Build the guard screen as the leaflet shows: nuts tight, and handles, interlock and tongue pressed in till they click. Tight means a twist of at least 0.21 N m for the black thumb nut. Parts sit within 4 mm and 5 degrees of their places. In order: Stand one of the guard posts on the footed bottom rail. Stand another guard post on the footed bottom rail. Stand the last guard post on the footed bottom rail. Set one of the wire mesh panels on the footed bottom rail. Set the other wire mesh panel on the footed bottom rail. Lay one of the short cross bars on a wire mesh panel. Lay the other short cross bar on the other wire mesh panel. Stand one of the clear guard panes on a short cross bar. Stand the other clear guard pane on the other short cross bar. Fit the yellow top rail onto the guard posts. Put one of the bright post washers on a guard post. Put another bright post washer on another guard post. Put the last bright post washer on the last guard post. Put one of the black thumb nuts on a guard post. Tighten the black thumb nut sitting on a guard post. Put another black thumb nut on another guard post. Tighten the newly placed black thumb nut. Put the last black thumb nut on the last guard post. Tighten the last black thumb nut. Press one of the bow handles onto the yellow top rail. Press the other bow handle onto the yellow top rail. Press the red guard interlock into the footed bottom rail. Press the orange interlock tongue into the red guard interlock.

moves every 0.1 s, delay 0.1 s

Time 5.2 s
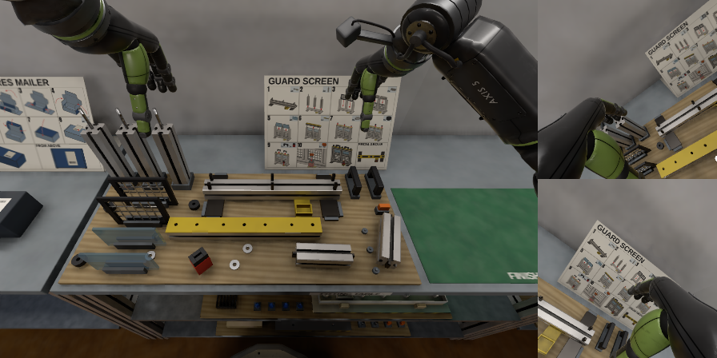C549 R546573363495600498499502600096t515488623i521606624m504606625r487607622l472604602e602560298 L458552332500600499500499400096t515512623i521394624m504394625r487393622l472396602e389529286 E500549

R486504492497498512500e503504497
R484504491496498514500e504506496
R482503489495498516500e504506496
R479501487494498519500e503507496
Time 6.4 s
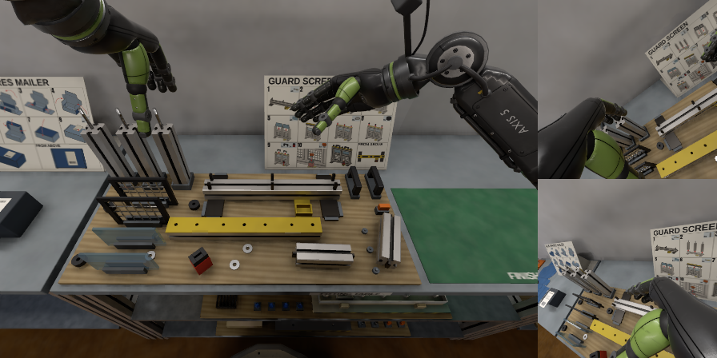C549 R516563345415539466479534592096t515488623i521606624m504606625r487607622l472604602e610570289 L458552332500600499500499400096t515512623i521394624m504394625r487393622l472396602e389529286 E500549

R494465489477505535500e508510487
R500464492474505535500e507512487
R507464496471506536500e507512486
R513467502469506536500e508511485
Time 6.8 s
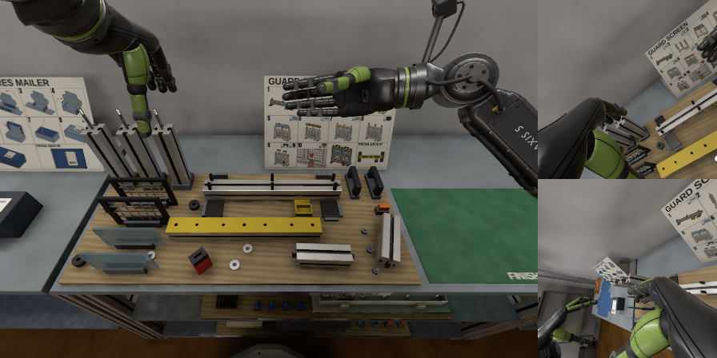C549 R515546342407478471464552577096t515488623i521606624m504606625r487607622l472604602e614574283 L458552332500600499500499400096t515512623i521394624m504394625r487393622l472396602e389529286 E500549

R519471507467506536500e508510484
R524478513464507536500e508510483
R529486518461507535500e507510483
R533496523460507534500e506510484
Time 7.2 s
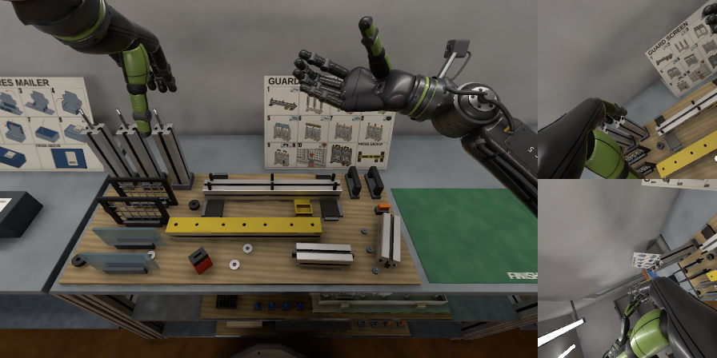C549 R526534349432427507440561551096t515488623i521606624m504606625r487607622l472604602e618578275 L458552332500600499500499400096t515512623i521394624m504394625r487393622l472396602e389529286 E500549

R536505527460509533500e506508484
R539513530460510531500e506505486
R541520532460511530500e506502488
R543526533461512529500
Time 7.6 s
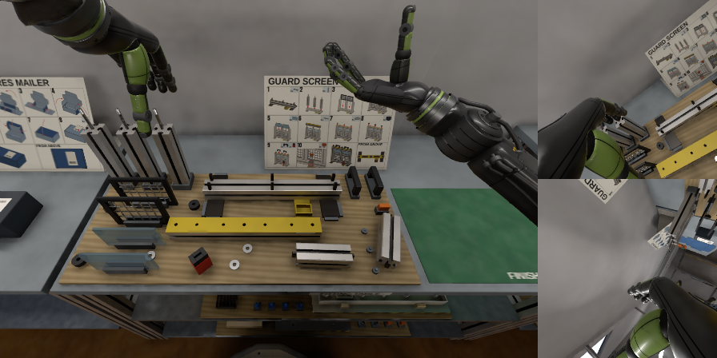C549 R542538363469422555420552530096t515488623i521606624m504606625r487607622l472604602e620580270 L458552332500600499500499400096t515512623i521394624m504394625r487393622l472396602e389529286 E500549

R545530531462513527500
R547532529463514525500e504494496
R547532525465515523500e503493499
R545532519466515522500e503491501
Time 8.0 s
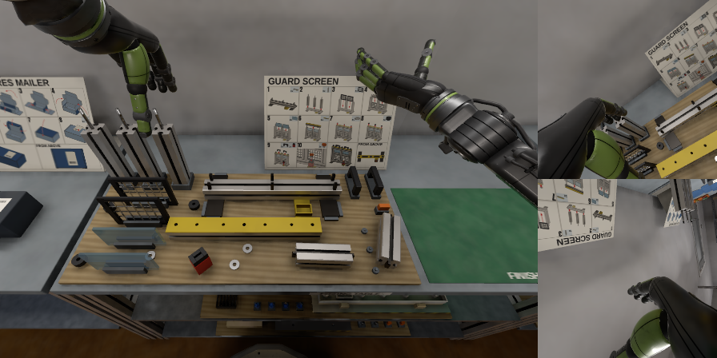C549 R564553378510461592408532523096t515488623i521606624m504606625r487607622l472604602e622578267 L458552333500600499500499400096t515512623i521394624m504394625r487393622l472396602e389529286 E500549

R543529512467514522500e503490501
R538527506469513521500
R533524499470511521500
R526521493471510521500
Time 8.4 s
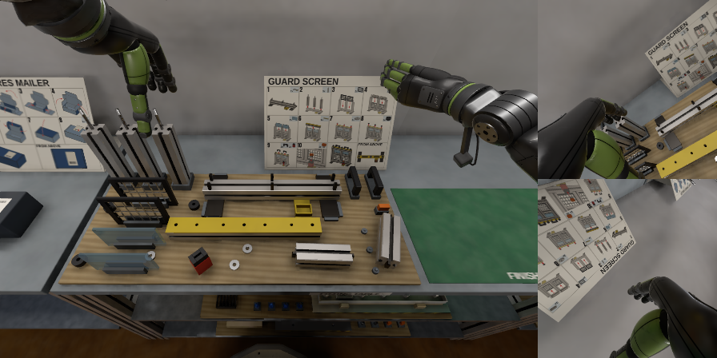C549 R583569383533514593406515531096t515488623i521606624m504606625r487607622l472604602e624574267 L458552332500600499500499400096t515512623i521394624m504394625r487393622l472396602e389529286 E500549

R520517488472508520500
R513514484473505520500
R508509480475504519500
R503504477476502519500
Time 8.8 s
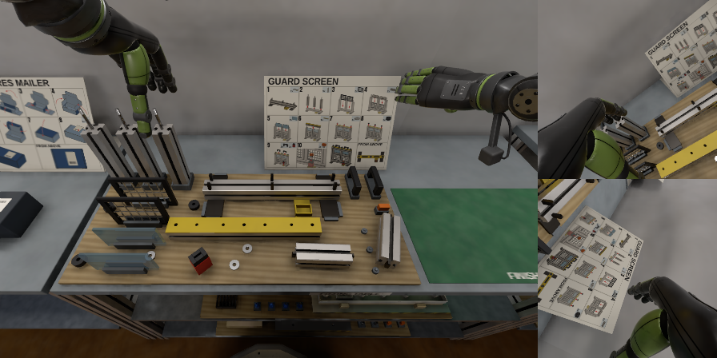C549 R591579375529564571408499539096t515488623i521606624m504606625r487607622l472604602e625568267 L458552332500600499500499400096t515512623i521394624m504394625r487393622l472396602e388529286 E500549

R500499475478500518500e502490501
R497495474480499517500e502491500
R495492474481498516500e501492501
R494489474483497515500e501492501
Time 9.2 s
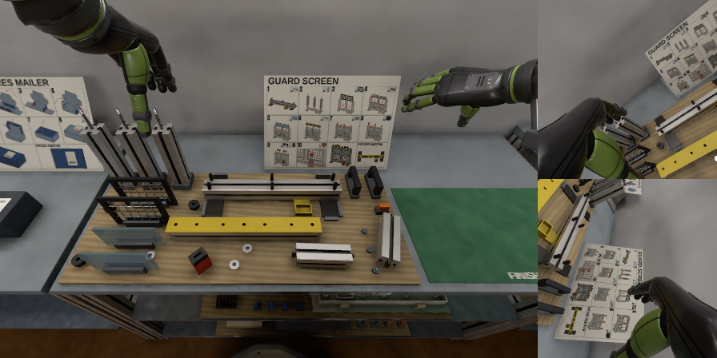C549 R590579365511586550409489540096t515488623i521606624m504606625r487607622l472604602e626565266 L458552332500600499500499400096t515512623i521394624m504394625r487393622l472396602e388529286 E500549

R494486475485496514500e501494500
R494485476486495513500e501493500
R494483477488495512500
R495483479490495511500
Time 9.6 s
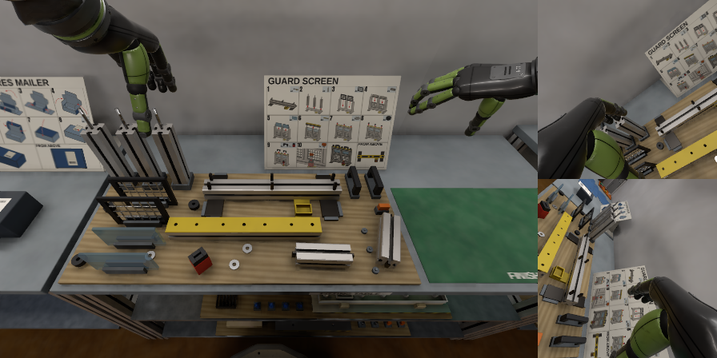C549 R587573354490595530410478538096t515488623i521606624m504606625r487607622l472604602e627562266 L458552332500600499500499400096t515512623i521394624m504394625r487393622l472396602e388529286 E500549

R496484480491495510500
R496485482493495509500
R497486485494496507500
R498488487495497505500e501495499
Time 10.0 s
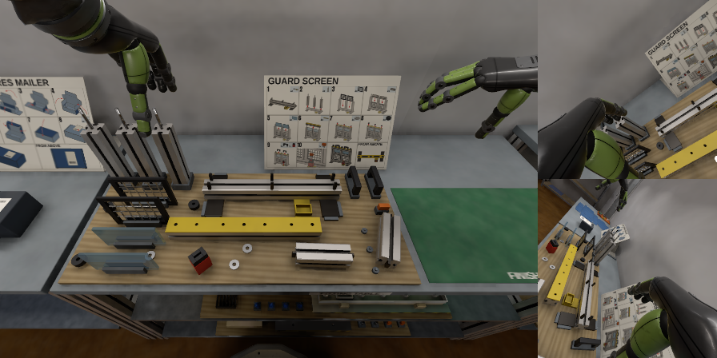C549 R585567346474595518411469534096t515488623i521606624m504606625r487607622l472604602e627560265 L458552333500600499500499400096t515512623i521394624m504394625r487393622l472396602e388529286 E500549

R498490490496497504500
R499493492498498503500
R498495495499498502500
hold
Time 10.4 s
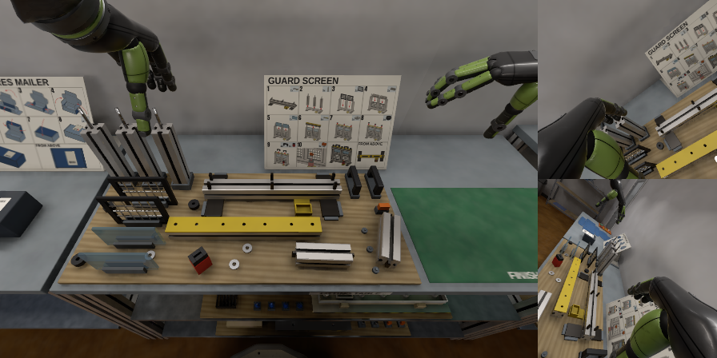C549 R585563342468594512412466532096t515488623i521606624m504606625r487607622l472604602e628559265 L458551333500600499500499400096t515512623i521394624m504394625r487393622l472396602e389529286 E500549

hold
R499499499
hold
R499498498
R498498497
hold
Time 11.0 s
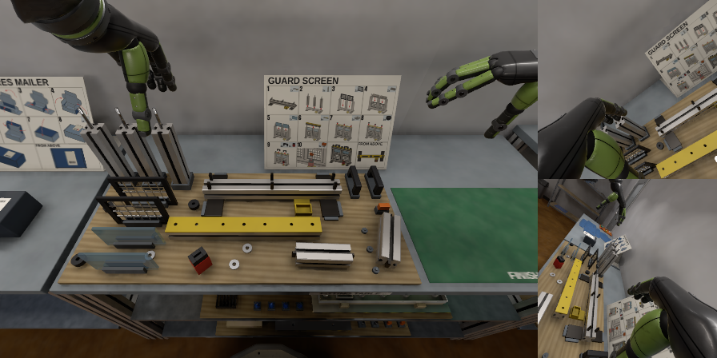C549 R585563341468594512412466532096t515488623i521606624m504606625r487607622l472604602e628559265 L458551333500600499500499400096t515512623i521394624m504394625r487393622l472396602e389529286 E500549

hold
R499498499
hold
Li501500500r500513502l500503502
Li502500500m501500500r501546492l502524507
Li502500500m502500500r502561468l506556494
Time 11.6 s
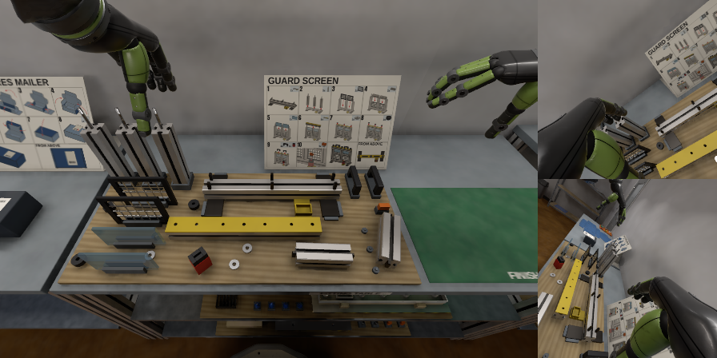C549 R584562341468594512412466532096t515488623i521606624m504606625r487607622l472604602e628559265 L458551333500600499500499400096t515512623i522395624m504394625r488402623l472398604e389529286 E500549

Lr502549450l507560465
Lr502521458l504537454
Ll501508467
Ll500499486
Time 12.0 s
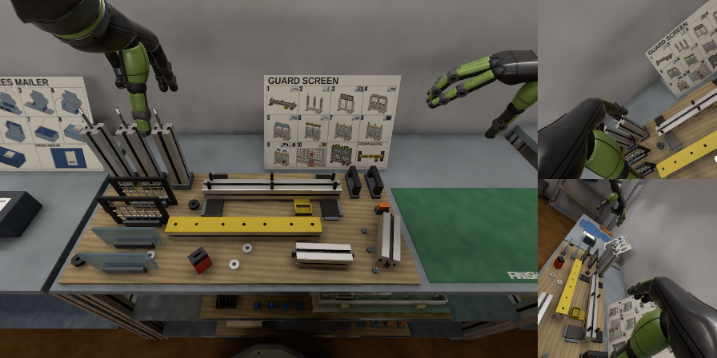C549 R584562341468594512412466532096t515488623i521606624m504606625r487607622l472604602e628559265 L458551333500600499500499400096t515512623i523394624m506394625r490461576l479462574e389529286 E500549

Lr500499495l501499495
hold
Ri501500500r500487501l500497502
Ri502500500m501500500r500460494l502476507
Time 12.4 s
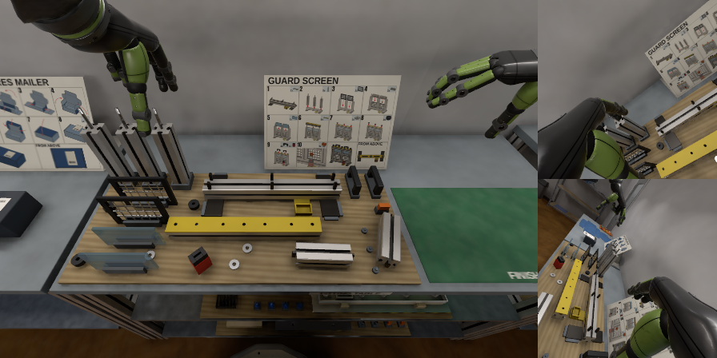C549 R584562341468594512412466532096t515488623i521606624m504606625r487607622l472604602e628559265 L458551333500600499500499400096t515512623i523394624m506394625r490460567l479461560e389529286 E500549

Ri502500500m502500500r502439468l506444494
Rm502500500r503450451l507440465
Rr502477453l504463454
Rr501496475l501492467
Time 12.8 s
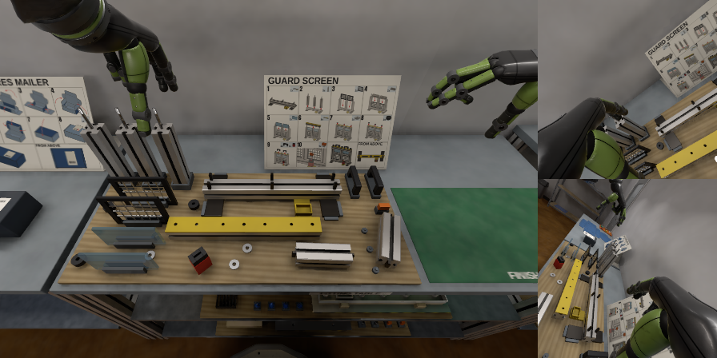C549 R584562341468594512412466532096t515488623i523606624m506606625r490541582l478540584e628559265 L458551333500600499500499400096t515512623i523394624m506394625r490460567l479461560e389529286 E500549

Rl500501486
Rt500501500m500499500r500500498 Lt500498501i500503501m500502500
R499504499 L490502504t500488501i500515501m500512500
R500512499499501500500t500502501i501497501m500498500l501500499 L478506512t500489501
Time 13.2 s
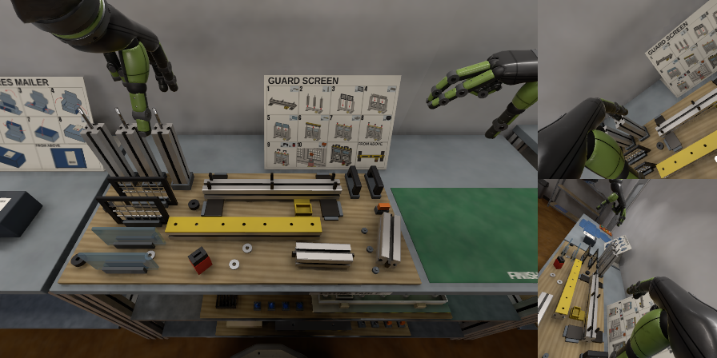C549 R584562341468594512412466532096t515488623i523606624m506606625r490540567l478539561e628559265 L458551333500600499500499400096t515512623i523395624m506394625r490460567l479461560e389529286 E500549

R500516499t500513501i501485501m500488500 L467511519t500487501i501511500m500512500
R499515499t500515501m500488500 L461514522t500488500i501509500m500512500
R499510499t500513500i500489500m500488500l500500499 L457515523500500498500t500490500i500504500m500510500
Rt500511500i500489500m500488500 L456516522500500495500t500496500i500504500m500505500e481517478
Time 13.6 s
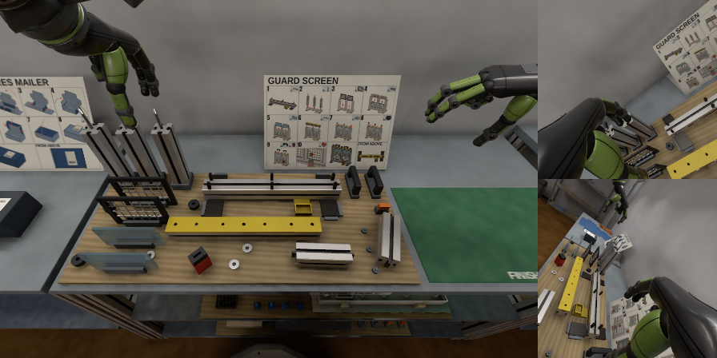C549 R585569341468594511412466533079t515500625i524592626m506596625r490540566l479539560e628560263 L445556340500600499500499400070t515496625i524412626m506410625r490460567l479461560e382535282 E500549

Rt500513500i500488500m500488500 L456517521501500492500t500499500i499500500e482516476
Rt500507500i500490500m500488500 L456518520501500491500t500491500i500505500m500504500r500500498l500500498
Rt500505500m500495500 L456518521501500492500t500499500i500500499m500501500r500500499l500500499
Rt500503500m500496500 L457518522501500492500t500491499i500505499m500506499r500500498l500500499
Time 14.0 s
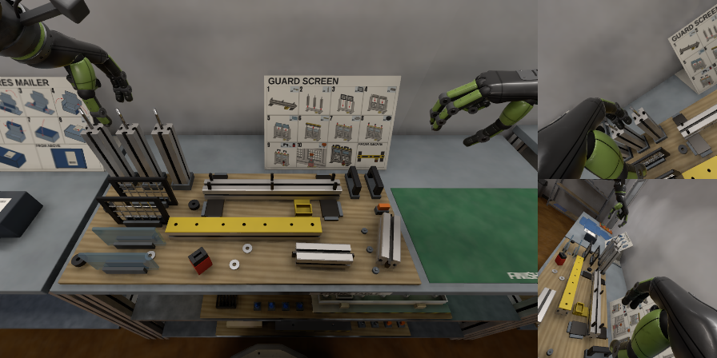C549 R585570341468594511412466533052t515513624i524579626m506582625r490540566l479539560e629560262 L427564350510600499499499400059t515490625i523416626m506416625r490460566l479461560e375543272 E500549

Rt500505499i499497499m500498499r500500499 L458518524500500491500t500503500i500499500m500499500r500500501l500500501
Rt500499500i500499500m500499500r500500499 L460518525500500491500
Rt499500500m500499500r501500500 L461518526501500492500
Rt500499500i500501500r500500501 L462519528501500492500
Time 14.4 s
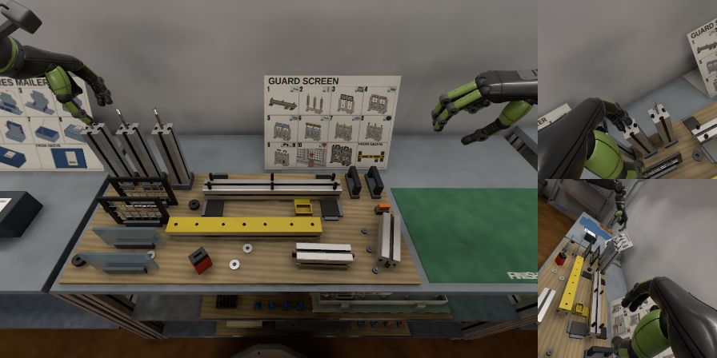C549 R585570341468594511412466533045t515517624i523576625m506578625r490540566l479539559e629560262 L409572360522597499499499400055t515488625i524417625m506417625r490460566l479461559e373548269 E500549

Rt500501500 L463520529501500491500
L465521529501500491500
L470521526501499493500e514505525
L476521521500499494500
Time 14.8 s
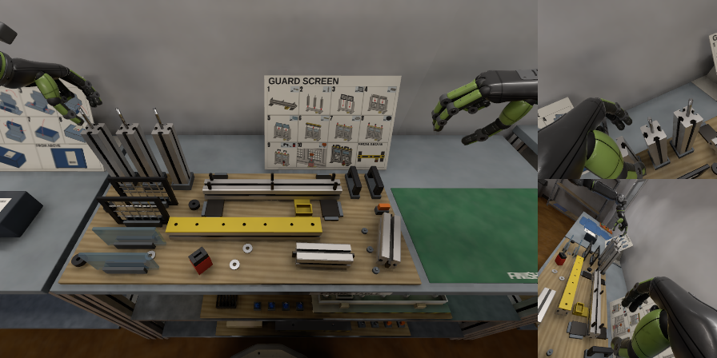C549 R585570341468594511412466533046t515516624i524577625m506577625r490540566l479539559e629560262 L394581373535594499498500400058t515489625i524417625m506417625r490460566l479461560e377552276 E500549

L484520513500500495500
L492520506501500497500
L497512501
R500499498 L500504499
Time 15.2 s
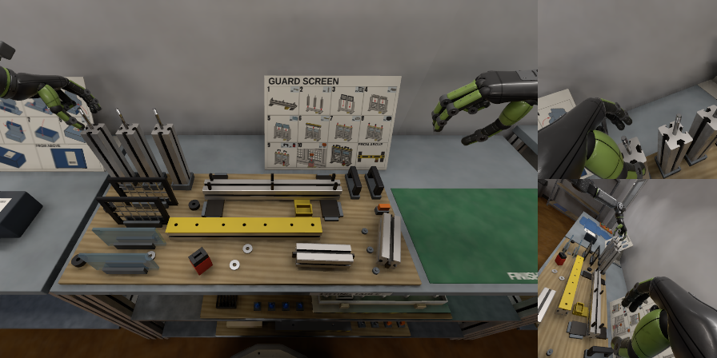C549 R585570341468594511412466533046t515516624i523577625m506577625r490540566l479539559e629560262 L386591380542591499499500400058t515489625i524417625m506417625r490460566l479461560e382555283 E500549

hold
hold
L500499499
hold
hold
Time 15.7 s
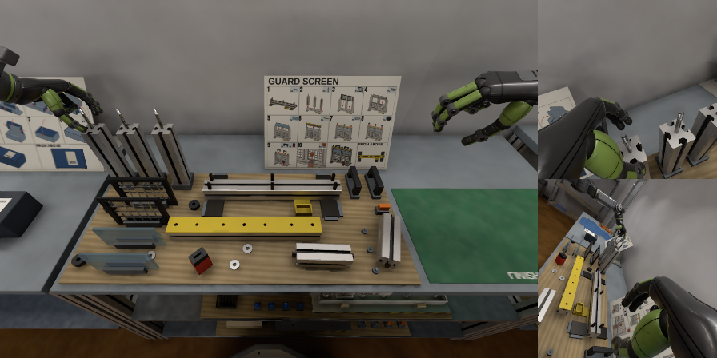C549 R585570341468594511412466533046t515516624i523577625m506577625r490540566l479539559e629560262 L386592380542591500499500400058t515489625i524417625m506417625r490460566l479461560e382556283 E500549

R501499499
hold
hold
L498509497
L496520496
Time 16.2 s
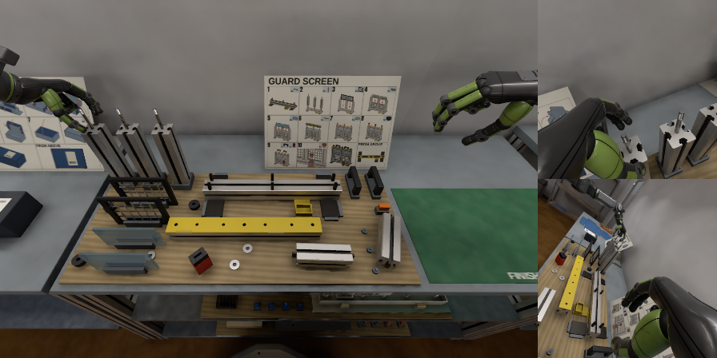C549 R585570341468594511412466533046t515516624i523577625m506577625r490540566l479539559e629560262 L386592380542591500499500400058t515489625i524417625m506417625r490460566l479461560e382556283 E500549

L496522496
L498518498500499501500
L500514498
L501510498500500500500
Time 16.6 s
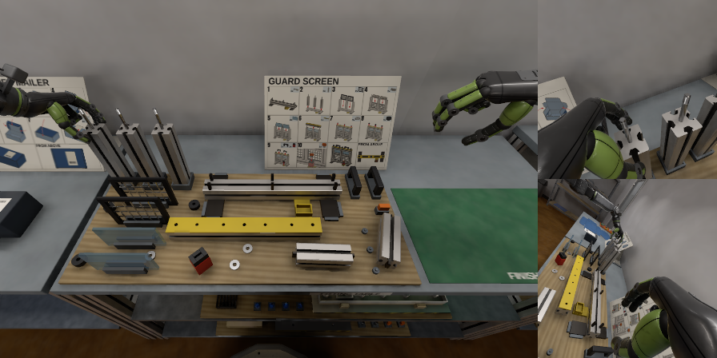C549 R585570341468594511412466533046t515516624i523577625m506577625r490540566l479539559e629561262 L385602379541591500500500400058t515489625i524417625m506417625r490460566l479461560e382560282 E500549

L501505499
hold
hold
Lt500494500i500506500m500506500
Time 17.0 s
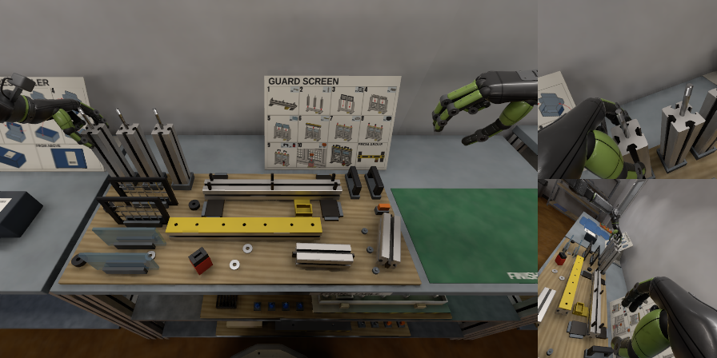C549 R585570341468594511412466533046t515516624i523577625m506577625r490540566l479539559e629561262 L385604379541591500500500400058t515489625i524417625m506417625r490460566l479461560e382561282 E500549

Lt500488500i500512500m500512500
Li500512500m500512500
Li500507500
Lt501495499i500500499m500500499r500500499l500500499
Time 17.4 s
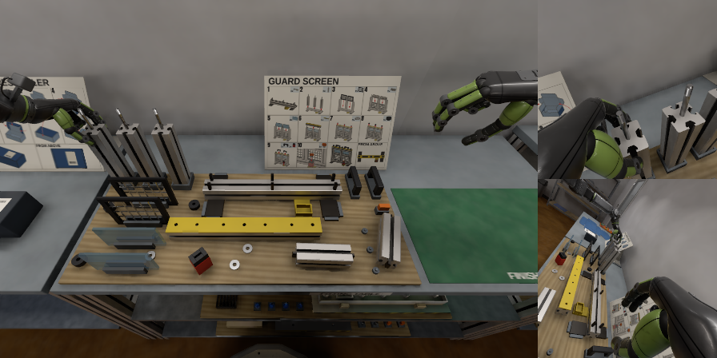C549 R585570341468594511412466533046t515516624i523577625m506577625r490540566l479539559e629560262 L385604379541591500500500400040t515482625i524427626m506426626r490460566l479461560e382561282 E500549

Lt502485496i499504498m500504497r500500497l500500497
Lt502476493i499510497m500509496l501500497
Lm500511497r500500497
Lt502477494i499515497m500514496r500500497l501499498
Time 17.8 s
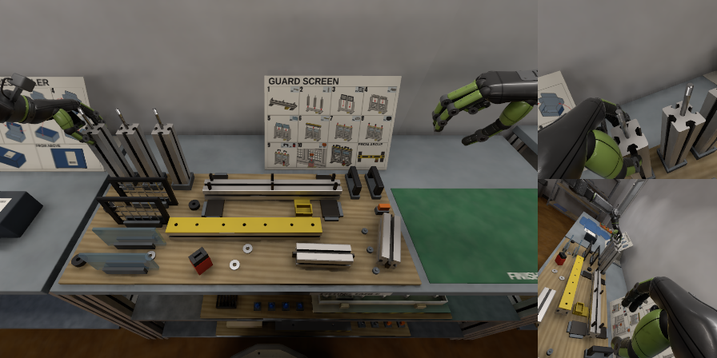C549 R585570341468594511412466533046t515516624i523577625m506577625r490540566l479539559e629560262 L385604379541591500499500400038t515478624i524425625m506425625r490460564l479461557e382561282 E500549

Ll501500498
Lr500500497l500500498
Lt502484497i499510499m500509498r500500497l500500498
Lt502485497l500500498
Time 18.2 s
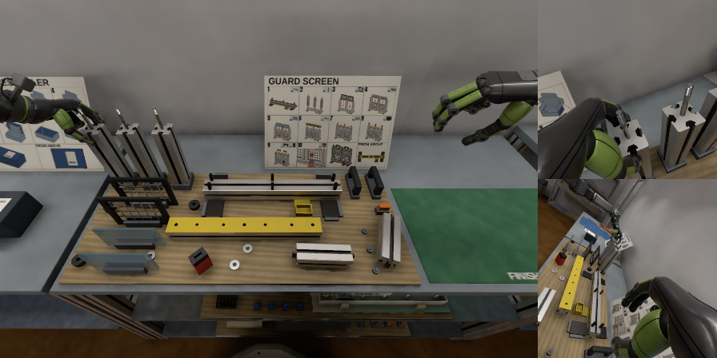C549 R585570341468594511412466533046t515516624i523577625m506577625r490540566l479539559e629560262 L385604379541591500500500400037t515479624i524426625m506426625r490460560l479460555e382561282 E500549

Lr500499497l500499498
Lt502484497l500499498
L501498498
L501497497
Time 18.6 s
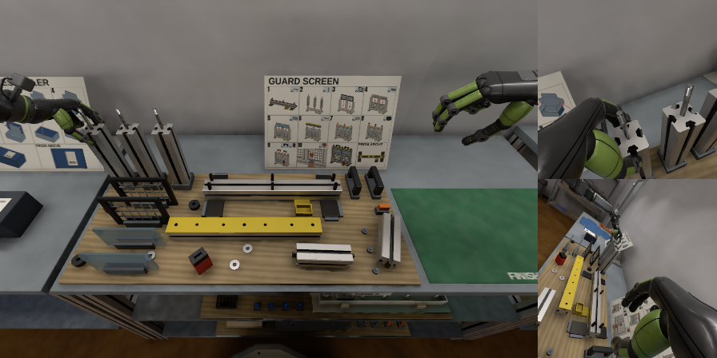C549 R585570341468594511412466533046t515516624i523577625m506577625r490540566l479539559e629560262 L385604379541591500500500400038t515480624i524427625m507427625r490459557l478459552e382561282 E500549

Lt503483496i499508498m499508498r500499499l500499499
hold
hold
L500488498r499498499
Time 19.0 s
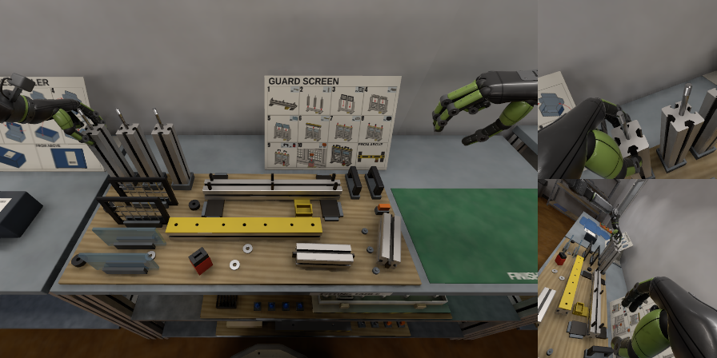C549 R585570341468594511412466533046t515516624i523577625m506577625r490540566l479539559e629560262 L385604379541591500500500400038t515480624i524427625m506427625r490459556l478458551e382561282 E500549

L500477498
L501464495t504481496i499510498m500510497
L502455491t504478495i499512498m500511497
L504449485t504475493i498513497m500512496e492480491
